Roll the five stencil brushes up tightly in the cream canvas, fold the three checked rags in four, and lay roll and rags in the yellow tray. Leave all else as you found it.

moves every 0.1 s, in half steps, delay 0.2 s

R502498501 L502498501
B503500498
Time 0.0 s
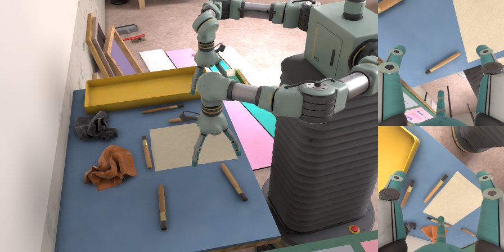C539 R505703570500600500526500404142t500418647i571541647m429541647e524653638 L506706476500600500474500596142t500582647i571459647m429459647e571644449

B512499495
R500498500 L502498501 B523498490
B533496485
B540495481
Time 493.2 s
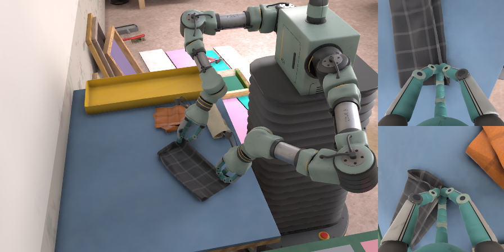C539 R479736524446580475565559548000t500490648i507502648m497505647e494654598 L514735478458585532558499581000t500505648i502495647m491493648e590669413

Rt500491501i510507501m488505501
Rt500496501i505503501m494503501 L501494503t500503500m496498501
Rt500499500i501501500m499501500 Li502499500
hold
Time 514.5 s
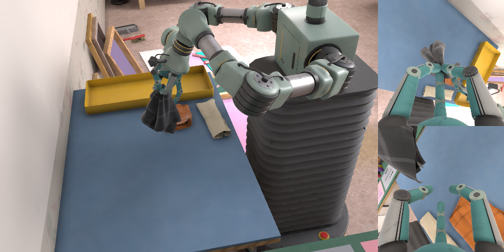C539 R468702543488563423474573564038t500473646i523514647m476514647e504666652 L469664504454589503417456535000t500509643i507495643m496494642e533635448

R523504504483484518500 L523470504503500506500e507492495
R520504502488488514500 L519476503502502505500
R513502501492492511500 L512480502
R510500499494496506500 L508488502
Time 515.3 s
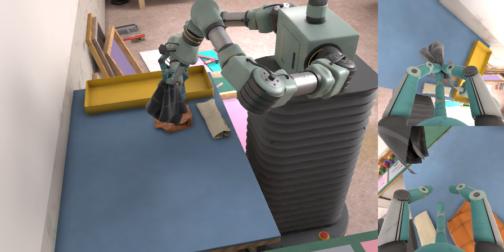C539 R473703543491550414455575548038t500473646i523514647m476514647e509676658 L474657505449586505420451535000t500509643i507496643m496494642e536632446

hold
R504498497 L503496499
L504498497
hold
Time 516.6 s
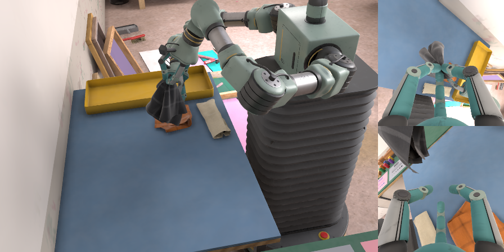C539 R473703543491550414455575548038t500473646i523514647m476514647e509676658 L474657505449586505420451535000t500509643i507496643m496494642e536632446

hold
hold
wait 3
R506494494500496500500t500501500i497498499m502499499
R509490487498492499500t500506498i491495496m509495496
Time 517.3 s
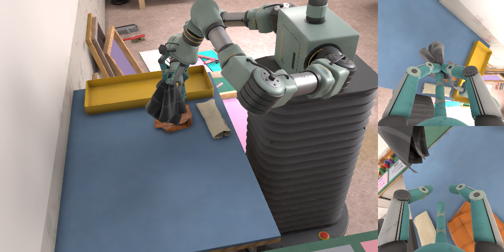C539 R473703543491550414455575548038t500473646i523514647m476514647e509676658 L474657505449586505420451535000t500509643i507496643m496494642e536632446

R513484477496488500500t500501500i497498499m503499499 L503498499
R515482472496486500500t500506498i492495497m508495497
R517478466496484500500t500500501i503502502m498501502
R519476460494482499500t500504499i496498499m504498499
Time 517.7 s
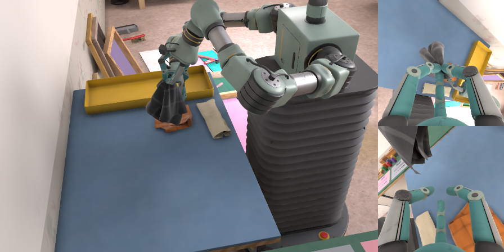C539 R475702541495549413453576545028t500477645i518510645m481511645e508676656 L474657505449586505420451535000t500509643i507496643m496494642e536632446

R520474459493480501500t500498501i505503502m496502502
R519476460491480500500t500498501
R519478465491482500500
R516480470493486501500
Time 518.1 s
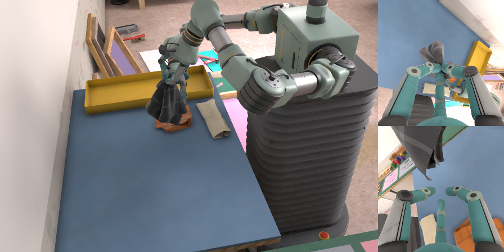C539 R478698534504546411449577537024t500479645i517510645m483510645e505677650 L474657505449586505420451535000t500509643i507496643m496494642e536632446

R513482477495490502500
R510486482496492500500
hold
hold
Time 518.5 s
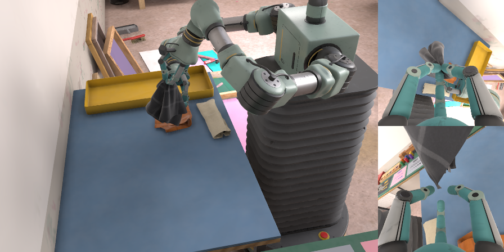C539 R480695529513542410445579529031t500476646i521512646m479511646e503679645 L474657505449586505420451535000t500509643i507496643m496494642e536632446

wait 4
R502498501
hold
hold
R504500489
R506502476
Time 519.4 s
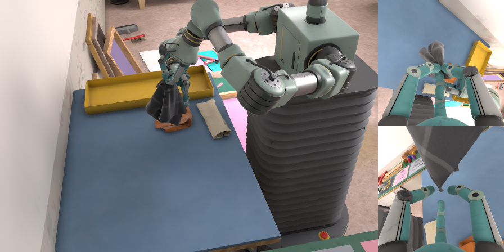C539 R481694527515541410445579527031t500476646i521512646m479511646e502679644 L474657505449586505420451535000t500509643i507496643m496494642e536632446

R509502466
R509502466499500502500
R507500479
hold
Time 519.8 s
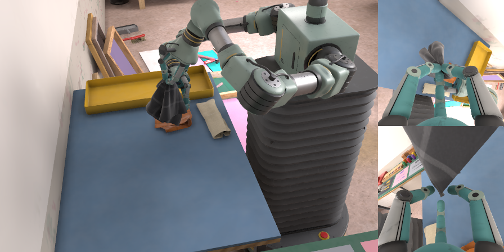C539 R481695523515541410445579527031t500476646i521512646m479511646e501680641 L474657505449586505420451535000t500509643i507496643m496494642e536632446

hold
hold
Rt500504500i496498500m504498500
hold
Rt500504500i496498500m504498500
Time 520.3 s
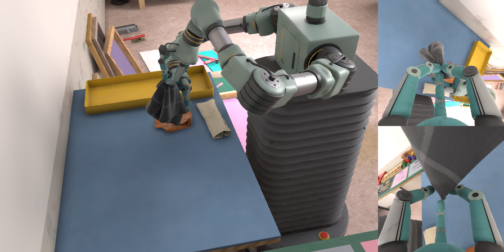C539 R482695521515540410445579526031t500476646i521512646m479511646e501680639 L474657505449586505420451535000t500509643i507496643m496494642e536632446

Rt500504500i496497500m504498500
Rt500504500i496497500m504498500
Rt500504500i496497500m504498500
Rt500504500i496498500m504498500
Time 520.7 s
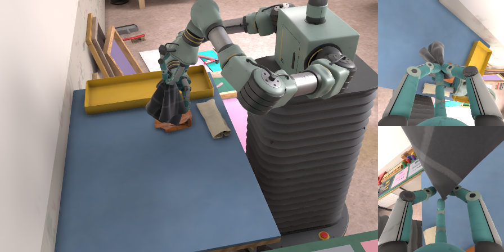C539 R482695521515540410445579526022t500481646i516510646m484509646e501680639 L474657505449586505420451535000t500509643i507496643m496494642e536632446

Rt500504500i496498500m504498500
Rt500504500i496498500m504498500
Rt500504500i496497500m504498500
Rt500504500i495497500m504497500
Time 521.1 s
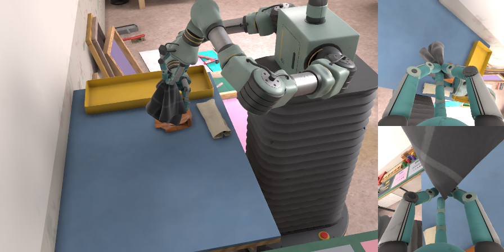C539 R482695521515540410445579526011t500487646i512507647m488507647e501680639 L474657505449586505420451535000t500509643i507496643m496494642e536632446

Rt500504500i495497500m504497500
Rt500505500i495497500m505497500
Rt500506499i494497499m506497499
Rt500507499i497499498m507496499
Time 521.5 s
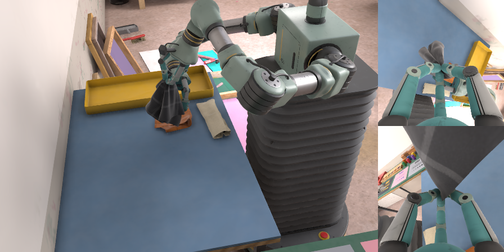C539 R482695521515540410445579526003t500490647i508504647m492505647e501680639 L474657505449586505420451535000t500509643i507496643m496494642e536632446

Rt500504498i494497497m505498497
Rt500510495i486492492m513493492
Rt500515491i478487486m519489486
Rt500519489i475485482m523488483
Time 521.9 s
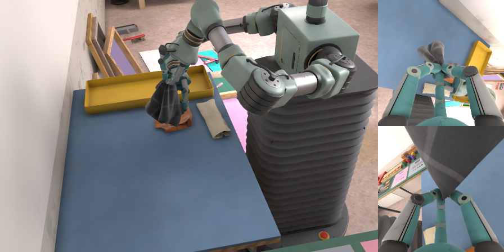C539 R482695521515540410445579526001t500492648i509505649m493504649e501680639 L474657505449586505420451535000t500509643i507496643m496494642e536632446

Ri475485483
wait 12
R501488503505502503500 L504498497502502501500
R499480506511502504500 L503500495502504501500
R494466511518504508500 L506502489504510500500
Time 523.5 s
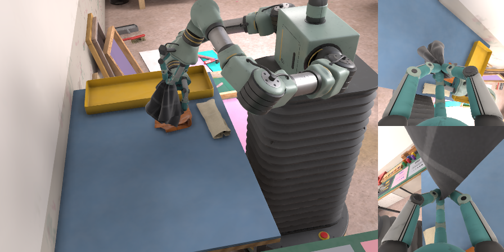C539 R482695521515540410445579526000t500493648i508505649m494502648e501680639 L474657505449586505420451535000t500509643i507496643m496494642e536632446

R492458514524504511500 L508504486504514500500
R490448518527506513500 L508506482507516499500
R489442519531506515500 L509506480506518501500
R488440521533506514500 L509506480509518500500
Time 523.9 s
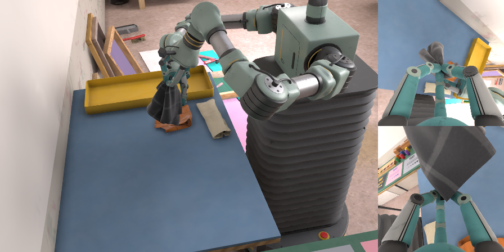C539 R480690524510551415442573536000t500493648i508505649m494502648e499671639 L474658503450586510422450538000t500509643i507496643m496494642e537635443

R488438521535506515500 L509506480508520502500
R488438521533506514500 L506506481508520502500
R489438519533506516500 L507508479506520501500
R490440518533506516500m523489484 L508508482508520502500
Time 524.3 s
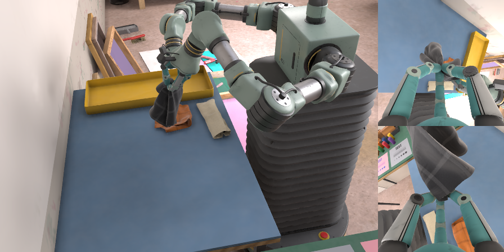C539 R478680527502568427438558552000t500493648i508505649m494502648e498653637 L475659500451585520427448545000t500509643i507496643m496494642e541640438

R490438515534506517500 L508508482508520502500
R492438510534508517500 L508508482509520505500
R492436502533508518500 L507508483508520507500
R496436491532506517500 L509510484509522509500
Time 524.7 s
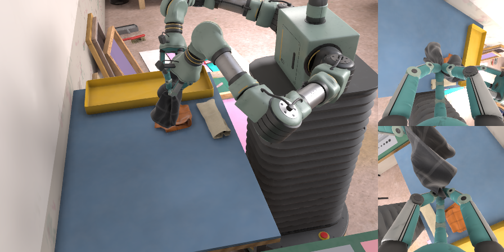C539 R475672530494580440435543563000t500493648i508505649m494502648e499636632 L476661497453583529433445550000t500509644i507496643m496494642e545645433

R497434480531506519500 L508512486509526509500
R498436471529506518500 L507512488508526511500
R499436468528508520500 L506514489509526512500
R499438465526508519500 L508512490508524514500
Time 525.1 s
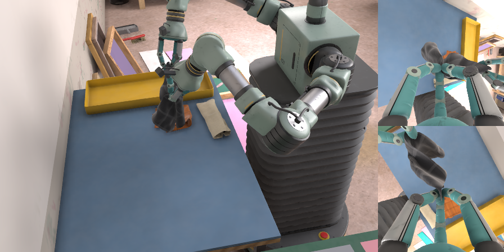C539 R473659529481590460435519573000t500493648i508505649m494502648e503619622 L477663493454579541445438556000t500509644i507496643m496494642e549651429

R501438464526506519500 L508512490507524516500
R501440464525506516500 L507512492509524516500
R501440464524506518500 L507512492509522516500
R501446469523506517500 L505512491507520516500
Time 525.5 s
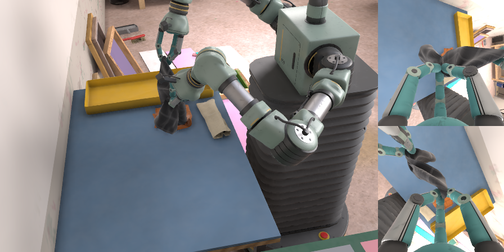C539 R472649523470592476437499578000t500493648i508505649m494502648e510606606 L478666491455572552460431561000t500509644i507496643m496494642e554657426

R500454475519504515500 L506508494506516515500
R501464482515504510500 L504506497503512511500
R501472489510504508500 L503504499502508508500
R503482495506502506500 L503500504503506504500
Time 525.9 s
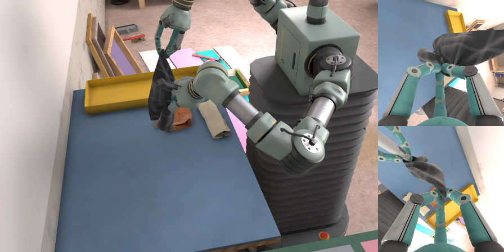C539 R472640517461591490440483578000t500493648i508505649m494502648e519598590 L479668490455566561473425561000t500509644i507496643m496494642e558662423

L503500504
R501496503
hold
hold
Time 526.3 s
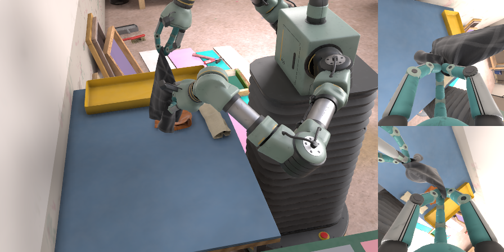C539 R472637516458591494442478578000t500493648i508505649m494502648e522597584 L479669490456564563477424561000t500509644i507496643m495494642e559664423

hold
hold
hold
R502498505 L503498504
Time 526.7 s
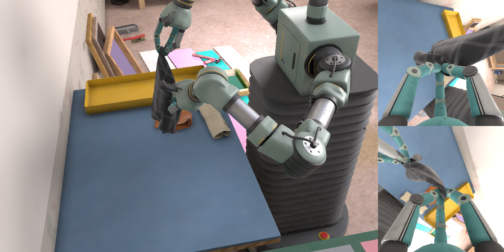C539 R472637516458591494442478578000t500493648i508505649m494502648e522597584 L479669490456564563477424561000t500509644i507496643m495494642e559664423

hold
hold
hold
hold
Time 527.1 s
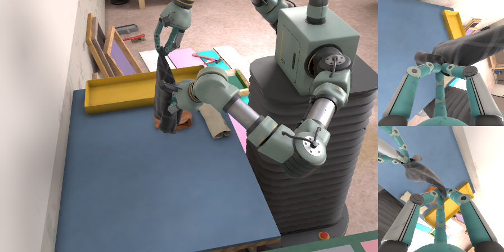C539 R471637516458591494442478578000t500493648i508505649m494502648e522597585 L479669490456564563477424561000t500509644i507496643m495494642e559664423

Lt500490495
Lt500497498i494504496m503505497
Lt500509501i507496501m490497502
Lt500516503i515492503m483493504
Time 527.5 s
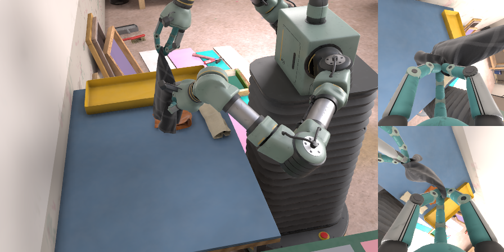C539 R471637516458591494442478578000t500493648i508505649m494502648e522597585 L479669490456564563477424561000t500509644i507496643m495494642e559664423

Lt500516503i516491504m483492504
Lt500509502m490494503
Li505497501m496498501
hold
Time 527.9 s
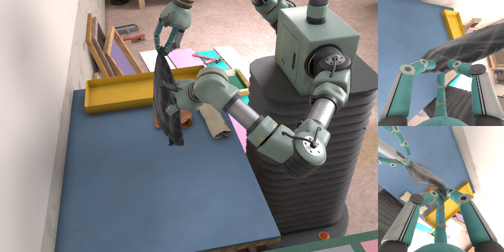C539 R471637516458591494442478578000t500493648i508505649m494502648e522597585 L479669490456564563477424561032t500525646i520489646m480488646e559664423

hold
Lt500499500
hold
hold
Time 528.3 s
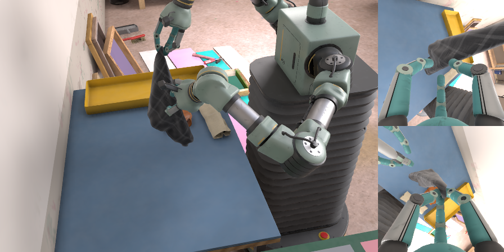C539 R471637516458591494442478578000t500493648i508505649m494502648e522597585 L479669490456564563477424561037t500527647i523487647m478487647e559664423

hold
hold
L504496502
L506490497499500502500
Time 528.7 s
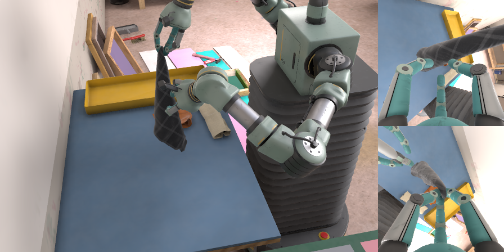C539 R471637516458591494442478578000t500493648i508505649m494502648e522597585 L479669490456564563477424561036t500526647i523487647m478487647e559664423

L513486489499502502500
L520488477497506505500
L525500468499510511500
L524526465500514516500
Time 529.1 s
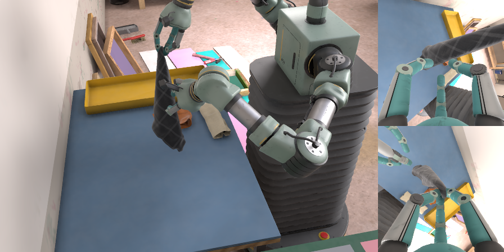C539 R471637516458591494442478578000t500493648i508505649m494502648e522597585 L480667488456564563478424561036t500526647i523487647m478487647e560664422

L521550470500520521500
R504498502 L515566476501522523500
L514568478501522523500
L513570480501520523500
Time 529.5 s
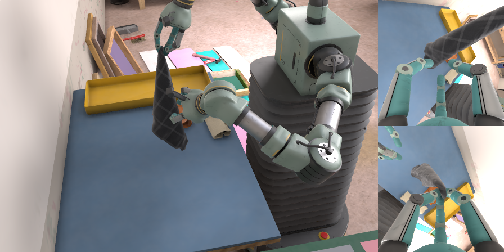C539 R472637516458591494442478578000t500493648i508505649m494502648e522597585 L483671483455560566490423563036t500526647i523487647m478487647e567667419

L513568480500520525500
L512562482501516523500
L510552485502514522500
L508540489500510516500
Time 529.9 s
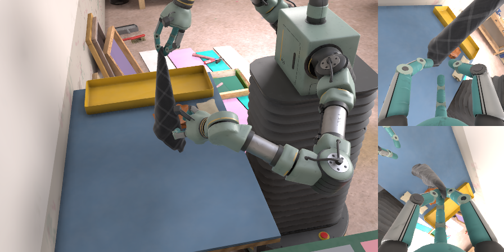C539 R472637516458591494442478578000t500493648i508505649m494502648e522597585 L485684479456553573509422562036t500526647i523487647m478487647e575674417

L507528492500508512500
L505514496
hold
hold
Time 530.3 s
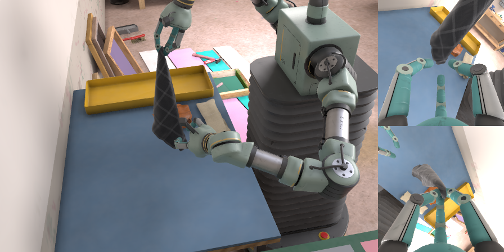C539 R472637516458591494442478578000t500493648i508505649m494502648e522597585 L487693476456547577523424560036t500526647i523487647m478487647e580679417

hold
hold
hold
hold
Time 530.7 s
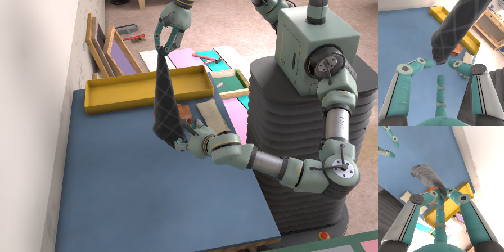C539 R472637516458591494442478578000t500493648i508505649m494502648e522597585 L487693476456547577524424560036t500526647i523487647m478487647e580679417

hold
hold
hold
hold
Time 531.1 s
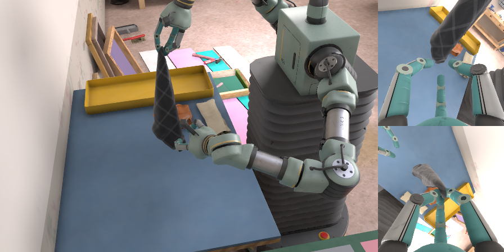C539 R472637516458591494442478578000t500493648i508505649m494502648e522597585 L487693476456547577524424560036t500526647i523487647m478487647e580679417

hold
hold
hold
hold
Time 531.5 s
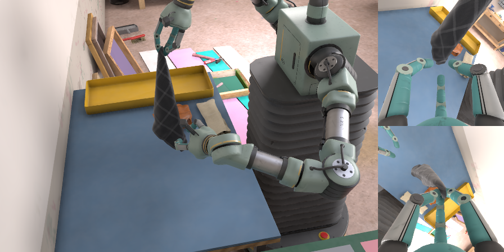C539 R472637516458591494442478578000t500493648i508505649m494502648e522597585 L487693476456547577524424560036t500526647i523487647m478487647e580679417

hold
hold
hold
hold
hold
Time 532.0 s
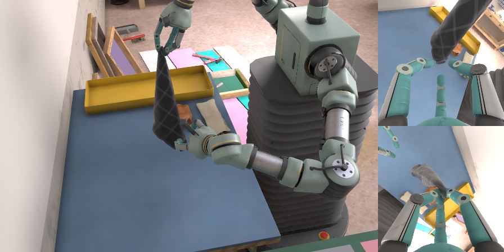C539 R472637516458591494442478578000t500493648i508505649m494502648e522597585 L487693476456547577524424560036t500526647i523487647m478487647e580679417

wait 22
R503498504498504499500 L502498505t500499500i499501500m501500500
R503498504496508500500 L501498510t500494498i494504498m506504498
R503498504496512500500 L501500514t500497500i497502500m503502500
R503496504494516499500 L502502517t500495498i495503498m505503498
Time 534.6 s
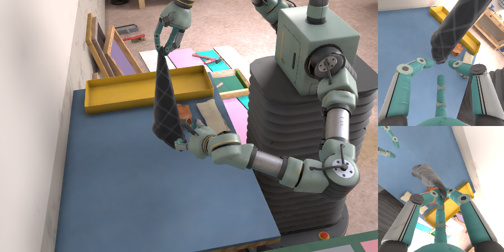C539 R472637516458591494443479579000t500493648i508505649m494502648e522597585 L487693476456547577524424560035t500525647i522487647m478487647e580679417

R503496504492522498500 L503502520t500490497i488506495m512507495
R503498504490524497500 L502502522502502501500t500501501i500500501m499499501
R503498504492526498500 L501502523t500504502
R503498504492526498500 L501504523
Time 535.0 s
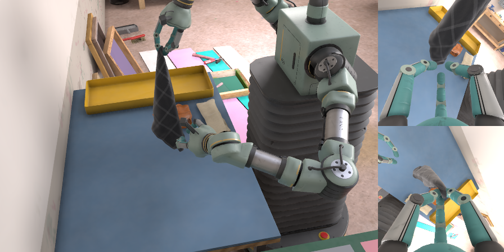C539 R472637516458591495451483586000t500493648i508505649m494502648e522597584 L487694479456547577524424560015t500516644i513492643m487493643e580680417

R501498503491526500500 L501504523
R503498504489526499500 L501504523i501499500
R503498504489524499500 L503502524
R503498504492524498500 L503502524
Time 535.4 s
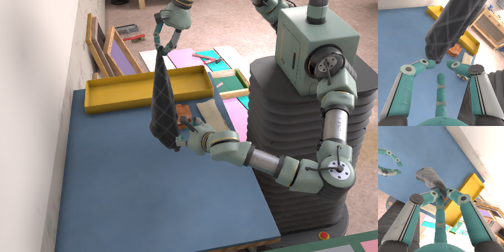C539 R471637516459591497466488593000t500493648i508505649m494502648e523597583 L487695482457546578524423559027t500522647i518490647m481489647e579681418

R503498504492526498500 L501502523
R503498504491526500500 L502504522502500501500
R502496501491526500500 L502502522
R504496502491524500500 L501502523
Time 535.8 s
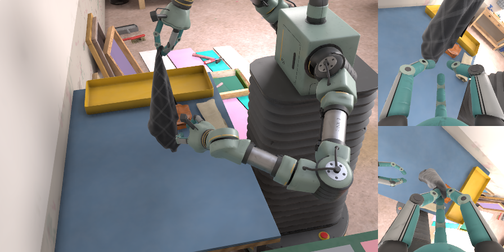C539 R471637516460591498479493597000t500493648i508505649m494502648e523597582 L487696486457546578524423559028t500522647i519489646m481489647e578682418

R503496504491526500500 L501502523
R503498504491526500500 L501502523
R503498504491526500500 L501502523
R503498504491526500500 L501504523
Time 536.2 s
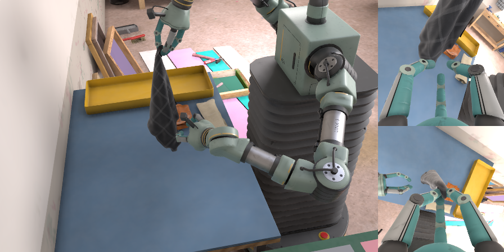C539 R471637516460591499497499600000t500493648i508505649m494502648e523597580 L487697490457545578525423559028t500522647i519489646m481489647e577684419

R503498504491526500500 L501504523502500501500
R503498504491526500500 L503504524
R503498504491524500500 L503502524
R501498503491524500500 L504502523
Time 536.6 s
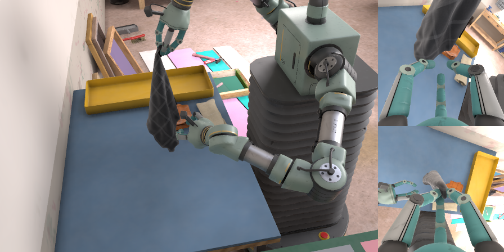C539 R471637516460592501513505599000t500493648i508505649m494502648e524598579 L486698494457545578525422558028t500522647i519489646m481489647e575685420

R501498503491526500500 L501502523
R503498504491526500500 L501502523
R503498504491526500500 L501502523
R503498504491526500500 L502502522501500503500
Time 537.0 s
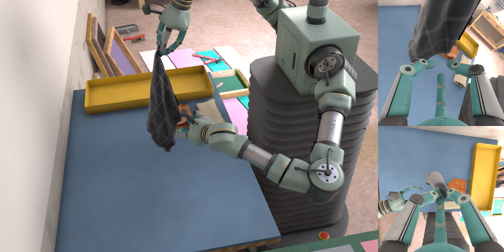C539 R471637516461592502528510595000t500493648i508505649m494501648e524598578 L486699497457544578525422558028t500522647i519489646m481489647e574686421

R503496504493522501500 L503502520
R503496504493520501500 L502502517
R503496504496514500500 L501502514
R503498504497510501500 L500500512
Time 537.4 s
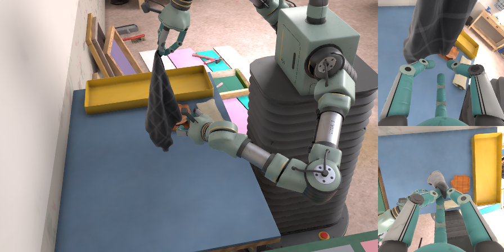C539 R471637516461592503541514590000t500493648i508505649m494501648e524598577 L486700500456544579526422558028t500522647i519489646m481489647e573687422

R503500504497506501500
L502498505
hold
R503496504500500500500
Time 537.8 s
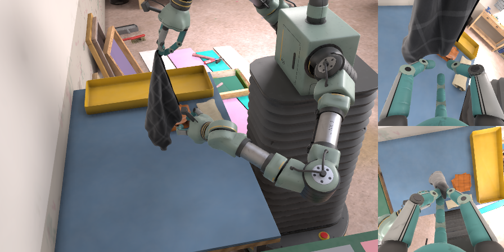C539 R471637516461592504548516586000t500493648i508505649m494501648e524598576 L486701502456544579526422557028t500522647i519489646m481489647e572688422

hold
hold
hold
hold
